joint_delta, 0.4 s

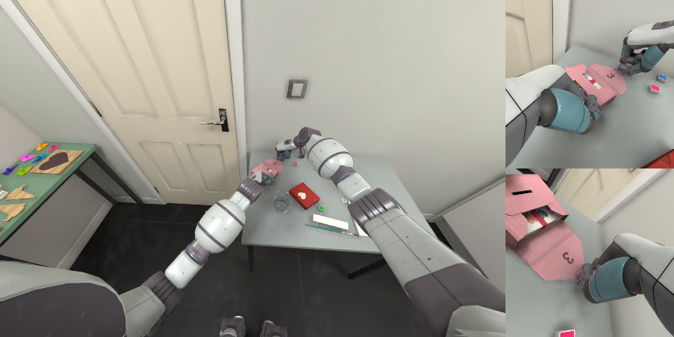R joints 58 16 -45 51 65 -54 -61, 868 -93 809, 21 -9 -97, 36 93 -1, 0, tips 48 79 126, 30 53 80, 8 50 80. L joints 18 12 -31 101 0 -57 85, 658 -25 810, 26 -62 -74, -84 -52 14, 0, tips 46 -80 126, 29 -56 78, 7 -50 80. Torso joints 561. Base. Camera 115 9 1539, 66 8 -75, 12 -99 0

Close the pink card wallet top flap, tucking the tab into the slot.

R498500499503497502502500t499501500i500499500m500500501 L502499500498503498500500t499498499i501502500m500500500
